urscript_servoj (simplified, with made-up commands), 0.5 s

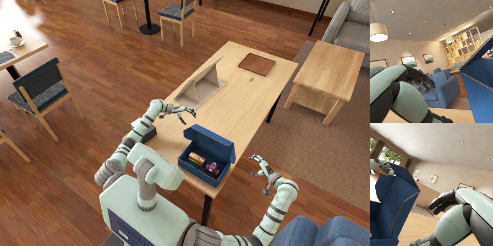R joints 37 37 18 99 123 -94 6, 540 -246 210, 12 68 -72, 60 53 60, 60, tips 13 3 105, 18 76 106, 4 76 105. L joints 53 37 0 77 126 -81 -2, 623 175 211, 0 -77 -64, -64 49 -59, 60, tips 12 -3 105, 18 -75 106, 3 -75 105. Torso joints 177. Base. Camera -112 -298 1195, 54 37 -76, 56 -83 -1
right: servoj([0.6506, 0.6490, 0.3207, 1.7308, 2.1547, -1.6363, 0.1119])
right: rq_move(65)
right: set_thumb([0.013, 0.003, 0.105])
right: set_index([0.018, 0.076, 0.106])
right: set_middle([0.004, 0.076, 0.105])
left: servoj([0.9253, 0.6484, 0.0046, 1.3382, 2.1911, -1.4171, -0.0383])
left: rq_move(67)
left: set_thumb([0.012, -0.003, 0.105])
left: set_index([0.018, -0.075, 0.106])
left: set_middle([0.003, -0.075, 0.105])
set_torso([0.177])
set_base([0.000, 0.000, 0.0000])

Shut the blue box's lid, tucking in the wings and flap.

right: servoj([0.9119, 0.5216, 0.1906, 1.3825, 2.0753, -1.5955, 0.0726])
right: set_index([0.018, 0.075, 0.106])
left: servoj([0.9233, 0.6485, 0.0050, 1.3423, 2.1909, -1.4160, -0.0371])
left: rq_move(66)
left: set_index([0.018, -0.076, 0.106])
set_base([0.000, 0.000, -0.0003])
